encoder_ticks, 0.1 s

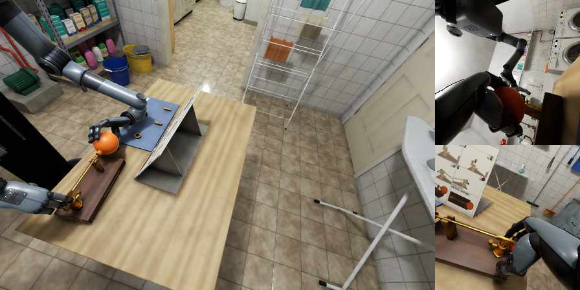R joints 12 24 -48 102 14 -53 43, 503 -2 891, -9 25 -96, 95 30 -1, 32, tips 17 13 124, 26 79 125, 6 44 75, -13 40 67. L joints -3 13 22 68 112 -105 -146, 409 225 882, 61 -74 -28, 37 57 -73, 83, tips 17 1 124, 28 -96 125, 6 -100 124, -17 -94 121. Torso joints 803. Base. Camera 978 66 1510, -27 56 -78, 81 57 13
2187,2323,1507,3205,2206,1441,2533,32,17,13,124,26,79,125,6,44,75,-13,40,67,2013,2196,2301,2826,3327,851,386,83,17,1,124,28,-96,125,6,-100,124,-17,-94,121,803,0,0,2048

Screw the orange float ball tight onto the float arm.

2187,2323,1507,3204,2206,1440,2533,32,17,13,124,26,78,125,6,44,74,-13,41,66,2013,2198,2297,2841,3286,833,194,68,17,-9,125,28,-89,126,6,-94,124,-17,-93,121,803,0,0,2048
